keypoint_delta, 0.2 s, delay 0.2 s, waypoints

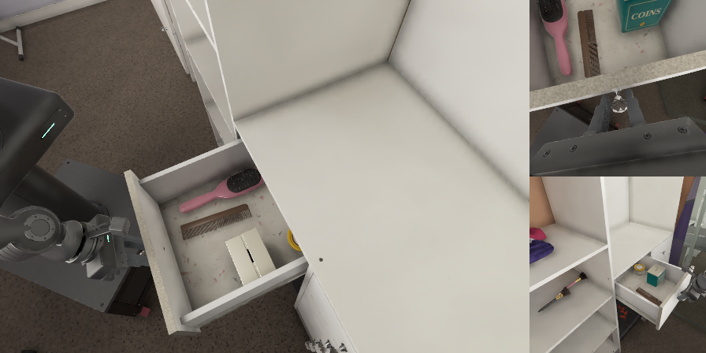R -278 618 156, 47 88 8, 41 -14 -90, 27. Camera 1336, -4 88 47, 100 5 0

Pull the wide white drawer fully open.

R482499489505498472482506521
